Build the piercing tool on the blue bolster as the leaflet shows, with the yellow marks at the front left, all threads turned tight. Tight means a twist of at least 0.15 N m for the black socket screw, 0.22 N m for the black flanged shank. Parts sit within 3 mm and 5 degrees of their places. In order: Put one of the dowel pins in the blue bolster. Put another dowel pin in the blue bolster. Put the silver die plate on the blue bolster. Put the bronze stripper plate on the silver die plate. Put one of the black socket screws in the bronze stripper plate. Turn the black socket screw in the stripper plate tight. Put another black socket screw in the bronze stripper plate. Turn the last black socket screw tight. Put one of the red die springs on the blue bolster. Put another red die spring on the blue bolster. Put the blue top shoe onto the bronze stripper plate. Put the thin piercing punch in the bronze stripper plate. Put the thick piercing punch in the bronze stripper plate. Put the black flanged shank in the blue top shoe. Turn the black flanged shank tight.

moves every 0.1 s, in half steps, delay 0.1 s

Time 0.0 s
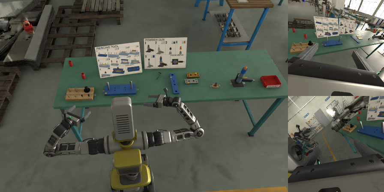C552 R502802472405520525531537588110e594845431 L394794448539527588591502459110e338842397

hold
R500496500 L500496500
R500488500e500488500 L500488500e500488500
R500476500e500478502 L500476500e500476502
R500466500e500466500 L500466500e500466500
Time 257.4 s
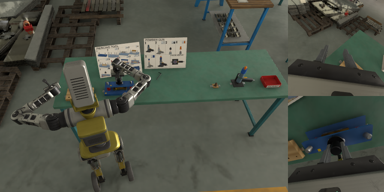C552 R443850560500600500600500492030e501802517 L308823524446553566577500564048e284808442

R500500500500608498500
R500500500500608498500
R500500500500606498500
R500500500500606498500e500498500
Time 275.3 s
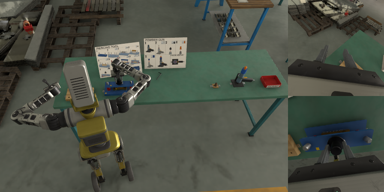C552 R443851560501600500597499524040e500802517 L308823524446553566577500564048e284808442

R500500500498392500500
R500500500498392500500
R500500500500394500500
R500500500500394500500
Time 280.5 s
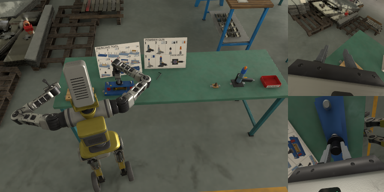C552 R443851560499600500497500400030e501804517 L308823524446553566577500564048e284808442

hold
hold
hold
R500500500500500498511
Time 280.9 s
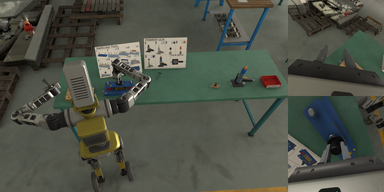C552 R443851560499600500470500405030e500805517 L308823524446553566577500564048e284808442

hold
hold
hold
R500500500500476500500
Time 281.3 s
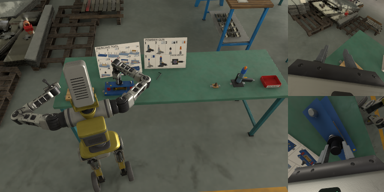C552 R443851560500600500470500405041e500805517 L308823524446553566577500564048e284808442

R500500500500434500500
R502500500500404500500
R502500500498394500500
R500500500498394500500
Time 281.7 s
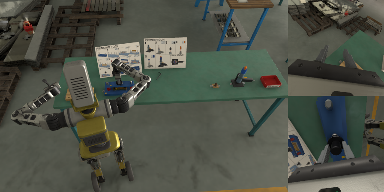C552 R443851560500600500521500402041e500804517 L308823524446553566577500564048e284808442

R498500500500394500500
R500500500500392500500e502492500
R500500500500392500500
R500500500500394500500
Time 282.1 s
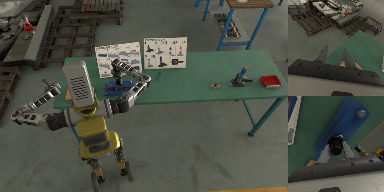C552 R443851560500600499585500448041e500803517 L308823524446553566577500564048e284808442

R500500500500394500500
R500500500500394500500
R500500500500394500500
R500500500500394500500
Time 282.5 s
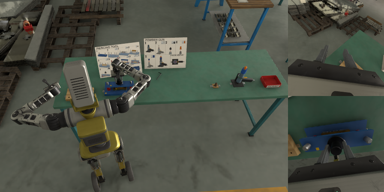C552 R443851560501600500597499524041e500802517 L308823524446553566577500564048e284808442

R500500500500394500500
R500500500500392500500
R500498500500392500500e502490500
R500498500498394500500
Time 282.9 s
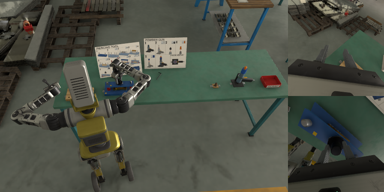C552 R443851560501600500550499587041e500802517 L308823524446553566577500564048e284808442

R502500500498394500500
R500500500500394500500
R500500500500394500500
R500500500500394500500
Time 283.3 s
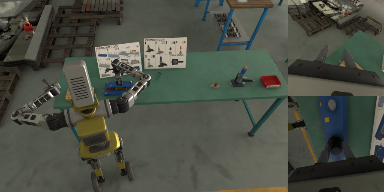C552 R443851560501600500473500596041e501801517 L308823524446553566577500564048e284808442

R500500500500394500500
R500500500500392500500
R500500500498392500500
R500500500498394500500
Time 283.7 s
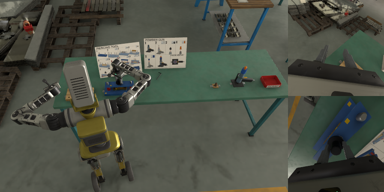C552 R443851560500600501412500547041e501800517 L308823524446553566577500564048e284808442

R500500500500394500500
R500502500500394500500e502488500
R500500500500394500500
R500498502500418500500
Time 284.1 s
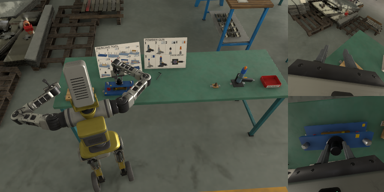C552 R443851560500600500405500470041e501799517 L308823524446553566577500564048e284808442

R500500500500460500500
hold
R500500500500498500500
R500500500500500500460
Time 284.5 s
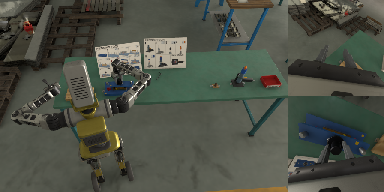C552 R443851560500600500417500445041e501799517 L308823524446553566577500564048e284808442

hold
hold
hold
R500502500500524500500
R500502500500566500500
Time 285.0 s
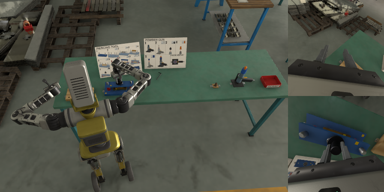C552 R443851560500600500417500445030e501799517 L308823524446553566577500564048e284808442

R500502500500596500500
R500502500500606500500
R500502500500606500500
R500502500500606500500
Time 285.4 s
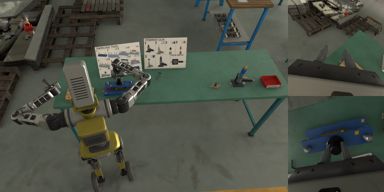C552 R443851560500600500400500504030e501799517 L308823524446553566577500564048e284808442

R500502500500608500500
R500502500500608500500
R500502500500606500500
R500502500500606500500
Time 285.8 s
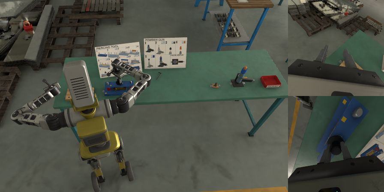C552 R443851560500600500433500575030e501800517 L308823524446553566577500564048e284808442

R500502500500606500500
R500502500500606498500
R500502500500608498500e498498502
R500502500500608498500
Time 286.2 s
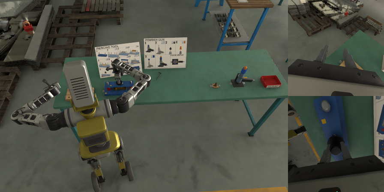C552 R443851560500600500506500600030e501801517 L308823524446553566577500564048e284808442

R500502500500606498500
R500502500500606498500
R500502500500608498500
R500502500500608498500
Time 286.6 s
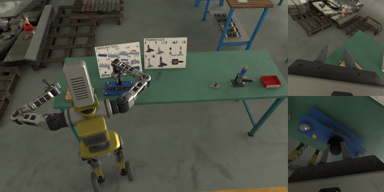C552 R443851560500600500576500565030e501802517 L308823524446553566577500564048e284808442

R500502500500606498500
R500502500500606498500
R500502500500606498500
R500502500500606498500e500498500
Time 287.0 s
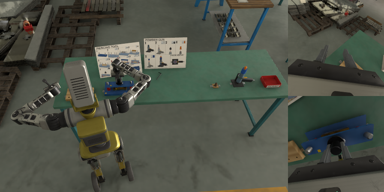C552 R443851560500600500600500490030e501803517 L308823524446553566577500564048e284808442

R500502500500606498500
R500502500500608498500
R500500500500608498500
R500500500500608498500
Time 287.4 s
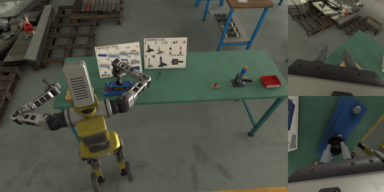C552 R443851560499600500563500422030e501803517 L308823524446553566577500564048e284808442

R500500502500610500500
R500502500500610500500
R502502500500588500500
R502502500500546500500
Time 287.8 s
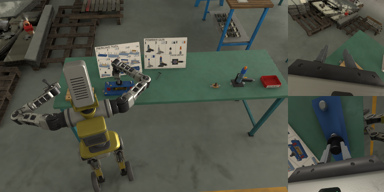C552 R442851560500600500489500401029e500804517 L308823524446553566577500564048e284808442

hold
hold
R500502500500502500510
hold
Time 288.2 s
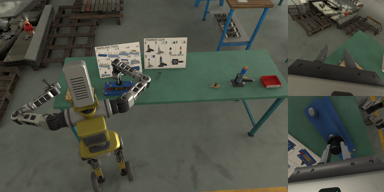C552 R443851560500600500471500404030e500805517 L308823524446553566577500564048e284808442

R500500500
hold
hold
hold
hold
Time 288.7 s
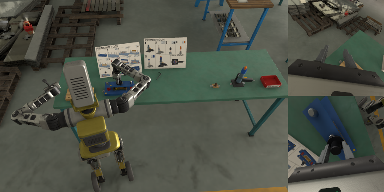C552 R443851560500600500470500405040e500805517 L308823524446553566577500564048e284808442

hold
R500482500
R500460500
R500442500
R500434498500500500520
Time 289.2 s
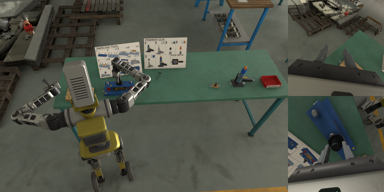C552 R443845560500600500470500405040e500803517 L308823524446553566577500564048e284808442

R504444496
R511458493
R528458485e523472488
R543450472e538458477
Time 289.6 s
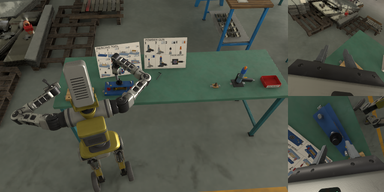C552 R444834559500600500470500405060e500799518 L308823524446553566577500564048e284808442

R548442458e547450466 Le500500500
R541440450e544450464
R521448444e531458471
R499460444e520460478
